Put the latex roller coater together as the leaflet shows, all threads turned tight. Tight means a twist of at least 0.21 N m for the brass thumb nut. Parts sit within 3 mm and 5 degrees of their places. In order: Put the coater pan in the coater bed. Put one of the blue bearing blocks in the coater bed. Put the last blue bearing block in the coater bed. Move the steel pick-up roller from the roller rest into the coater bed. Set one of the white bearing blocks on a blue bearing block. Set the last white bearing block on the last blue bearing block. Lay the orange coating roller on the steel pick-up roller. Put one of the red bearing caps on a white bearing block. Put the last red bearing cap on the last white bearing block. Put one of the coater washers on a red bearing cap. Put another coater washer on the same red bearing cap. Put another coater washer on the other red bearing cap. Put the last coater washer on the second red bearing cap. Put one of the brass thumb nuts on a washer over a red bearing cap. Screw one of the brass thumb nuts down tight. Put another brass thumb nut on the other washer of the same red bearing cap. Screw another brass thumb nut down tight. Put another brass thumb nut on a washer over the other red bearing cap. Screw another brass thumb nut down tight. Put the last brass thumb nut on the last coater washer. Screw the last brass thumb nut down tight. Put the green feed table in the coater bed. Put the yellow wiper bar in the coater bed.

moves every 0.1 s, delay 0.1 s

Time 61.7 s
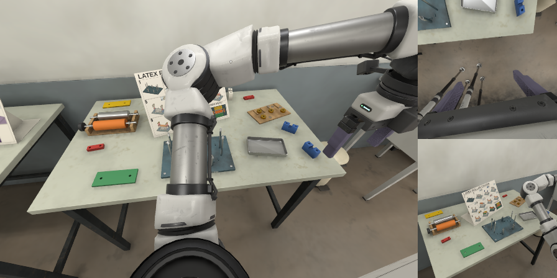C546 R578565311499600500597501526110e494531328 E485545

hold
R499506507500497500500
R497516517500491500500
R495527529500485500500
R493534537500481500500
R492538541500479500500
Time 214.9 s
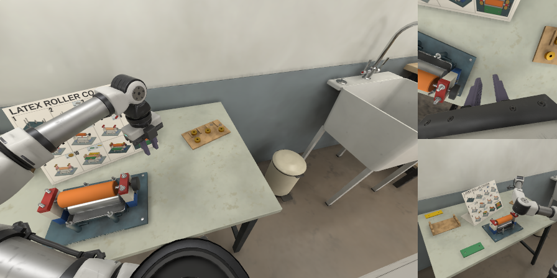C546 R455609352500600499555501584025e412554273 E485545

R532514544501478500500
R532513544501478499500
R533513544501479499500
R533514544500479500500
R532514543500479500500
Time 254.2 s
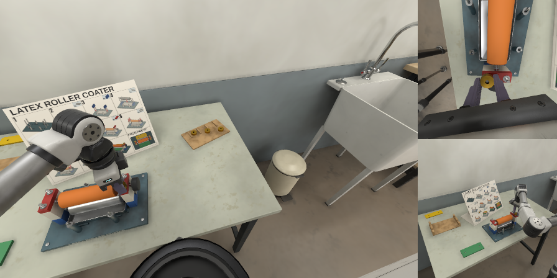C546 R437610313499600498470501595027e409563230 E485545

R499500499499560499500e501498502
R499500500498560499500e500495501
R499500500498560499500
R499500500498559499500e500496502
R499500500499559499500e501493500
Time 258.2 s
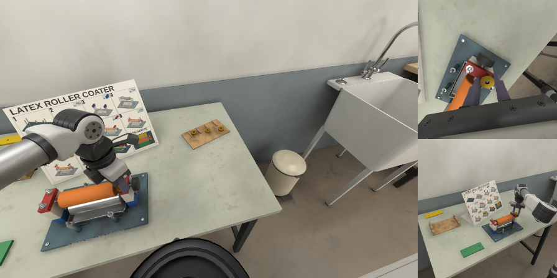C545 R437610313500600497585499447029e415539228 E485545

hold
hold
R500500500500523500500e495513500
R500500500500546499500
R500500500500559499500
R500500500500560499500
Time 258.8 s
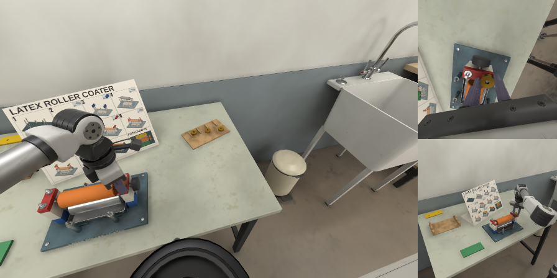C546 R437610313499600498549498413029e413546228 E485545

R500500500499560499500
R500500500499560499500e493523503
R500500500499560498500
R500500500499560498500
R500500500499560499500
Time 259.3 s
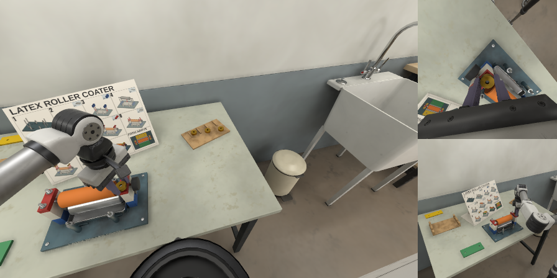C546 R437610313500600498449498414029e410556229 E485545

R500500499499559499500
R500500499499559499500
R500500499499560499500e498509502
R500500499500560499500e500502499
R500500499499560499500
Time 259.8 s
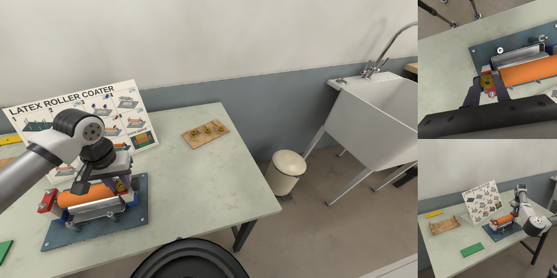C546 R437610313499600498400499501029e409562230 E485545

R500500499499560498500e499506500
R500500499499560498500e501496500
R500500499499559498500
R499500499499559499500e500501501
R499500499499560499500e501496500
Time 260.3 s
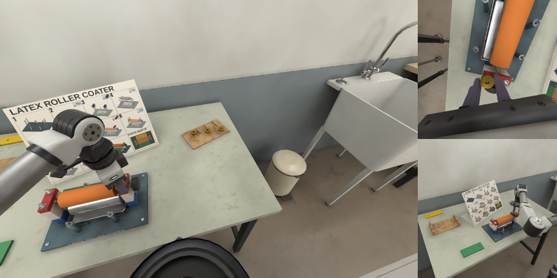C546 R437610313499600498450501587029e409563229 E485545

R499500499499560499500
R499500499498560499500e499502502
R499500500498560499500e500495502
R499500500499560499500
R499500500499559500500
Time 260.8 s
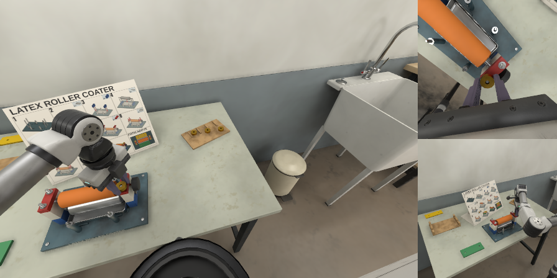C546 R437610313500600498541502591029e409563229 E485545

R499500500499559500500e500497501
R499500500499560499510e501492500
R499500500499560499506
R499500500500552499500
R500500500500513500500
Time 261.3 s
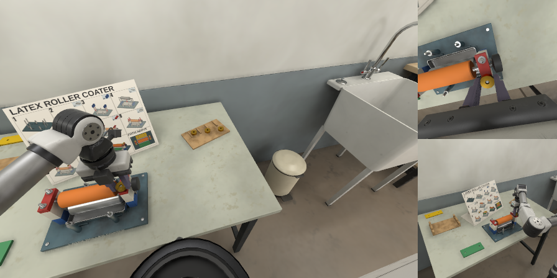C546 R437610313500600497600500504039e408565230 E485545

R500500500500471501500
R500500500500446501500
R500500500501440501500
R500500500500440501500
R501500500500440501500
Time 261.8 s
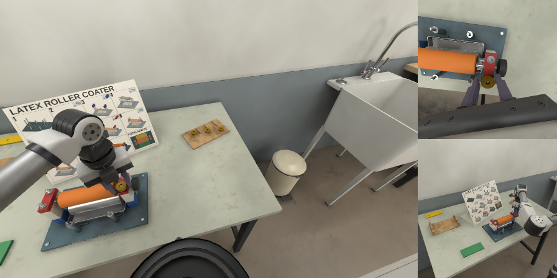C546 R437610313499600498576502565035e409560229 E485545

R500500500501441501500
R500499500501441501500e506478496
R500499500501440501500
R500500500500440501500
R500500500501440501500
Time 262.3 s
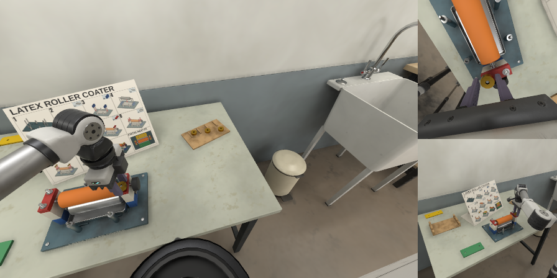C546 R437610313499600497472503596035e412548228 E485545

R500500500501440501500e502495499
R500500500501440501500
R500500501500441501500e499501501
R500500500500441501500e500500500
R500500500501441501500e500500499
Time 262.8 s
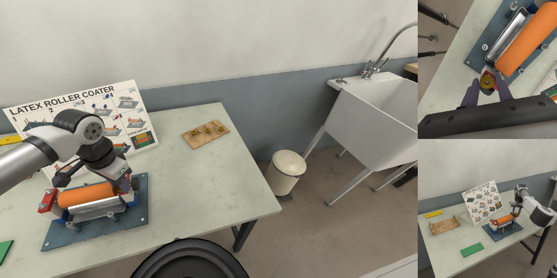C546 R437610313499600497403500524035e413545228 E485545

R500500500501440501500e499503499
R500499500501440501500
R500500500500440501500e499503500
R500500500500440501500e500499500
R500500500501440501500e499503500
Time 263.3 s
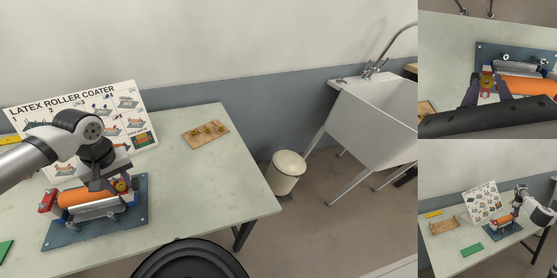C546 R437610313500600497431498428035e413546228 E485545

R500500500500440501500e500499500
R500500500500441501500e501497501
R500500500500441501500e500500500
R500500500501440501500e502496499
R500500500501440501483
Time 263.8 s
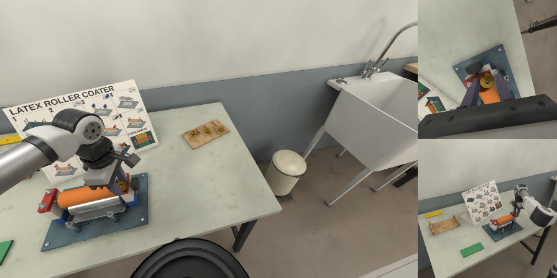C546 R437610313500600498527498404035e413545228 E485545

R500500500500440501500e502494500
R500500500500444501500e500499501
R500500500500463501500
hold
hold
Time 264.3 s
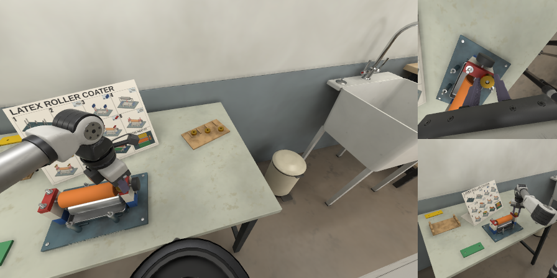C546 R437610313500600497585499448029e414542228 E485545

hold
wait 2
R499500500500523500500
R499500500500546499500
R500500500500559499500e492524500
R500500500499560499500
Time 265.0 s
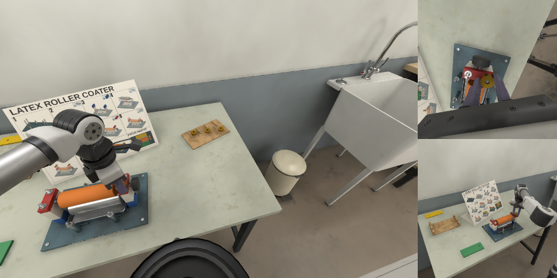C546 R437610313499600498549498413029e412547228 E485545

R500500500499560499500
R500500500499560498500
R500500500499560498500e494523503
R500500500499560499500
R500500500499560499500
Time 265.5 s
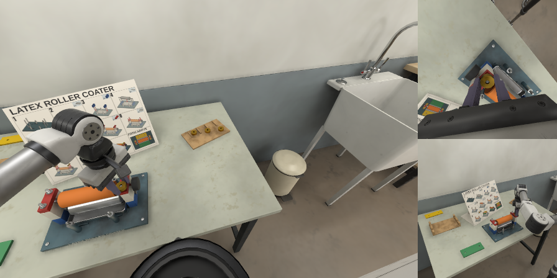C546 R437610313500600498449498414029e410558229 E485545

R500500500499560499500
R500500500499560499500
R500500500499560499500e499501500
R500500500499560499500
R500500499500560499500
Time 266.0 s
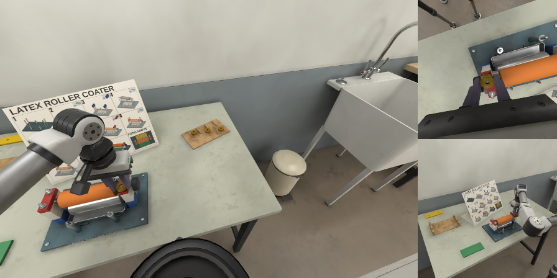C546 R437610313499600497400499501029e409562230 E485545

R500500500499560498500e500499499
R500500500499560498500e501494499
R500500500499559498500
R500500500499560498500e500498499
R500500500499560498500
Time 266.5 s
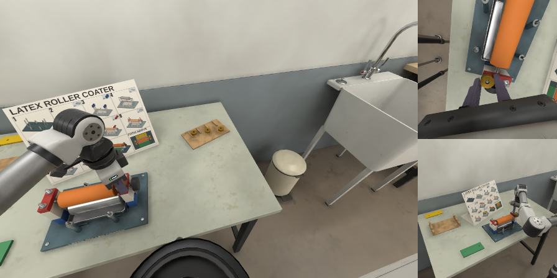C546 R437610313499600498451502587029e409563230 E485545

R500500500499560499500e499503501
R499500500499560499500e501495501
R499500500499560499500
R499500500499560499500
R500500500499560499500e500500502
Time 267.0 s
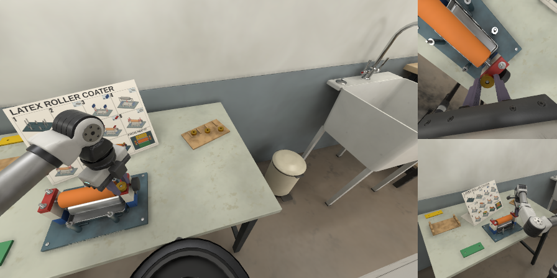C546 R437610313499600498551502586029e408564230 E485545

R500500500499560499500e501492500
R500500500499560499510
R499500500499560499506
R500500500499552499500
R500500500500513500500
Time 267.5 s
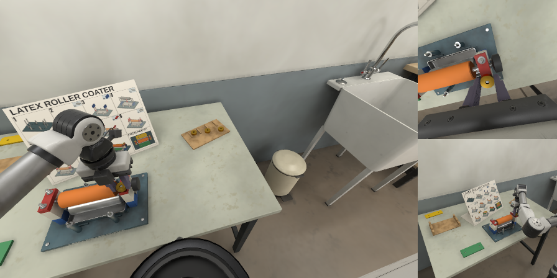C546 R437610313500600497600501502029e408566230 E485545

R500500500500471501500
R500500499500446501500
R500500499500440501500
R500500500501440501500
R500500500501440501500e505479496
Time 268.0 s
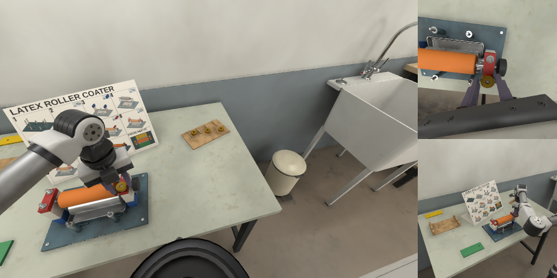C546 R437610313499600497569503572035e409560229 E485545

R500500500501440501500
R500500500500440501500
R500500501501441501500
R499500500501441501500
R500500500501440501500
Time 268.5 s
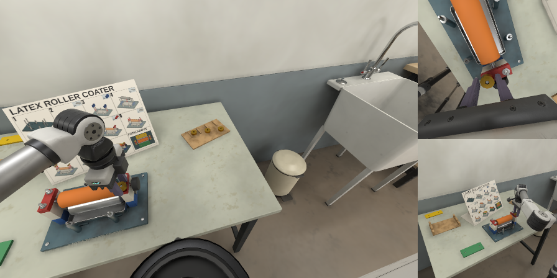C546 R437610313499600497473502596035e412549228 E485545

R500499500501440501500
R500500500500440501500e502493500
R500500500500441501500
R500500501501441501500e499502500
R500499500501440501500e499503498
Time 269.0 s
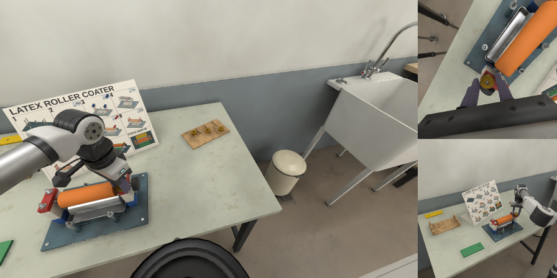C546 R437610313499600497403500525035e414544228 E485545

R500500500501440501500e500501499
R500500500501440501500e500501500
R500500500500440501500
R500500500500440501500e499502500
R500500500500441501500e500500500
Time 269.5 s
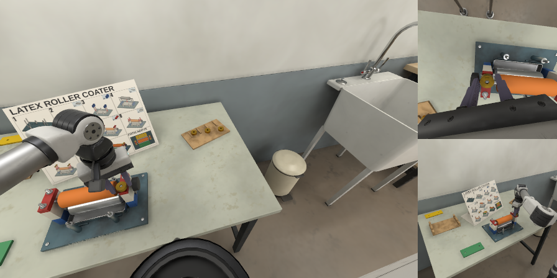C546 R436610313500600497430498428035e414544228 E485545

R500500500501441501500e498507500
R500500500501440501500e500500500
R500500500501440501500e499503500
R500500500500440501500e500500501
R500500500500440501483
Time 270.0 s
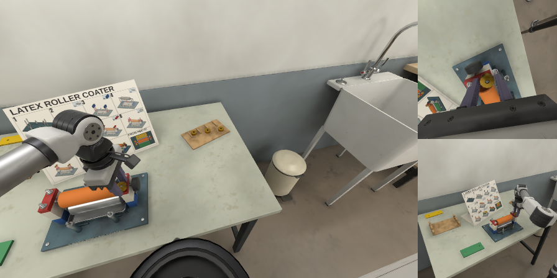C546 R437610313500600498526498404035e413546228 E485545

R500500500500440501500
R500500500500444501500e508479500
R500500500500464501500
R500500501500485501500
hold
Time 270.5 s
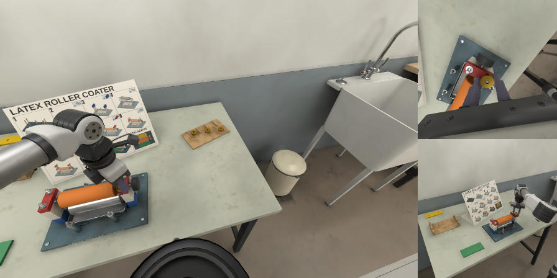C546 R437610313500600497585498447029e416538228 E485545

R500500501501500500500
hold
hold
hold
R500500501500524500500
R500500501500547499500
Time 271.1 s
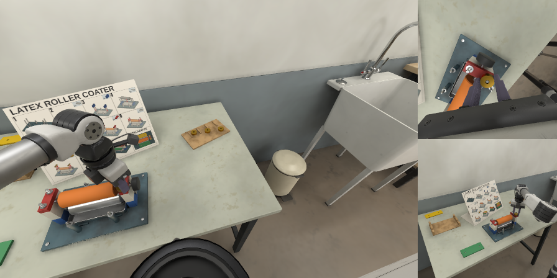C545 R437610313500600497584499446029e415539228 E485545

R500500500500559499500e490526500
R500500500500560499500
R500500500499560498500
R500500500499560498500
R500501500499560499500
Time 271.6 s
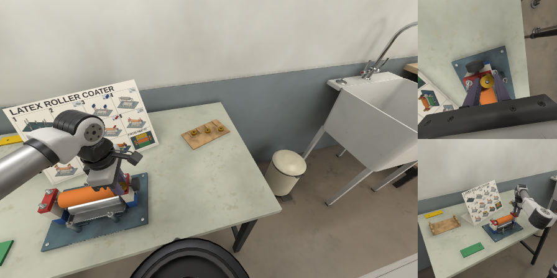C546 R437610313499600498499498400029e411551228 E485545

R500501500499560499500e494522503
R500501500499560499500
R500501499499559499500
R500501499499559499500
R500501499499560499500
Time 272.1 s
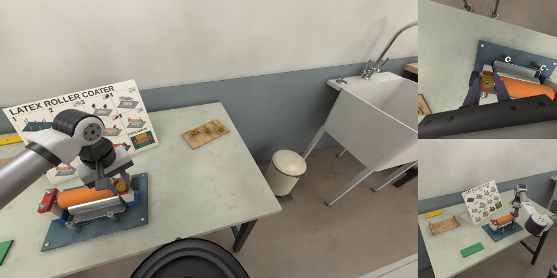C546 R437610313499600498418498442029e409559229 E485545

R500501499499560499500e499507502
R500501499499560499500e500500500
R500501499499560498500
R500501499499560498500e499506501
R499501499499559498500e501497500
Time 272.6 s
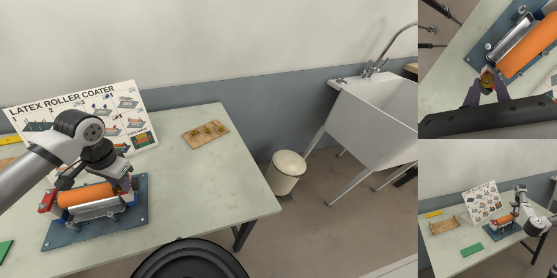C546 R437610313499600498414500551029e408564230 E485545

R499501499499559499500
R499501499499560499500e500502501
R500501500499558499500e501494502
R500500500500478500500e500499499
hold
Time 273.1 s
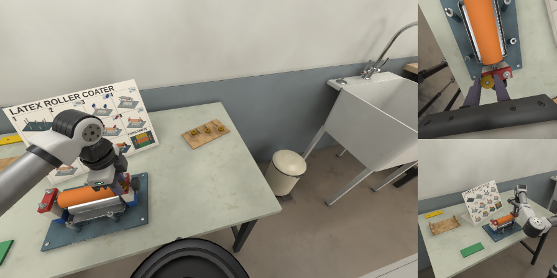C546 R437610313499600498493502600027e409562229 E485545

hold
hold
hold
R500500500500505500500
R500500500500509500500
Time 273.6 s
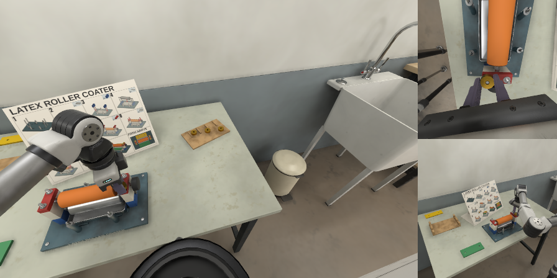C546 R437610313500600498452502588027e409563229 E485545

R500500500500511500500
R500500500500512500500
R500500500500512500500
R500500500500512500500
R500500500500512500500
